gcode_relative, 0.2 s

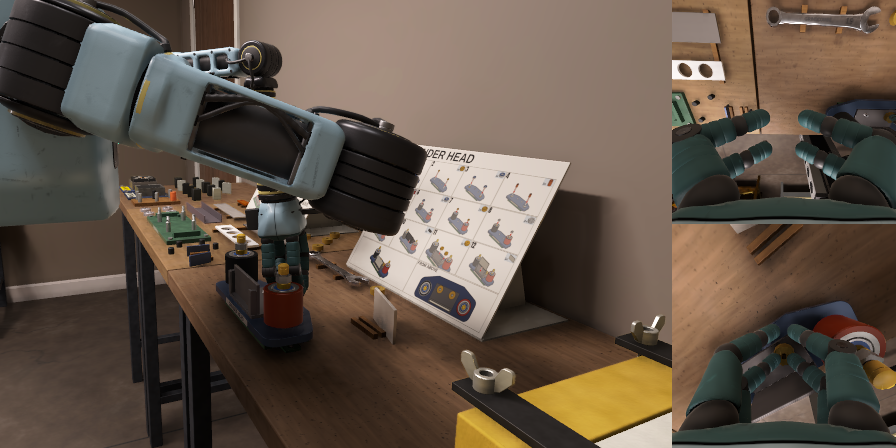R 361 -39 70, 11 -7 -99, -57 -82 0, 7, tips 19 -11 131, 19 11 131, -19 11 131, -19 -12 131. L 423 261 205, 0 -1 -100, 2 -100 1, 24, tips 19 20 109, 19 -20 109, -19 -19 109, -19 20 109. Base. Camera 62 -745 334, 46 86 -21, 88 -47 3

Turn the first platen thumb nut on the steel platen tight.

T1 G91 G1 X1.4 Y4.1 Z2.9 A-0.7 B-1.1 C14.5 S6.7
T1 M100 (middle) 0.0 1.0 0.7
T2 G91 G1 X0.0 Y0.0 Z0.0 A0.0 B0.0 C0.0 S23.9
